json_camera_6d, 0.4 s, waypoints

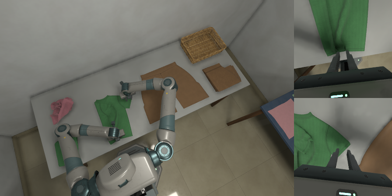R -165 10 1526, -3 33 94, 91 -38 16, 33. L -238 328 1411, -3 34 94, 93 -35 16, 27. Base. Camera 1519, 3 -33 -94
{"right": {"position": [-0.165, 0.010, 1.526], "rotation": [-0.407, -0.865, 0.292, 0.913, -0.376, 0.157], "gripper": 0.033}, "left": {"position": [-0.238, 0.328, 1.411], "rotation": [-0.378, -0.876, 0.299, 0.925, -0.346, 0.156], "gripper": 0.027}, "base": [0.000, 0.000, 0.000]}

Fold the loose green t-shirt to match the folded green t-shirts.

{"right": {"position": [-0.169, 0.019, 1.540], "rotation": [-0.401, -0.867, 0.297, 0.916, -0.369, 0.161], "gripper": 0.030}, "left": {"position": [-0.164, 0.311, 1.436], "rotation": [-0.324, -0.896, 0.304, 0.945, -0.298, 0.132], "gripper": 0.027}, "base": [0.000, 0.000, 0.000]}
